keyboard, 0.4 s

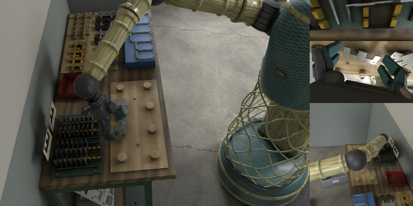R -164 997 771, 39 92 -9, 25 0 97, 106. Camera 1038, -1 74 67, 100 1 0

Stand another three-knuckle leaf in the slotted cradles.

> f16
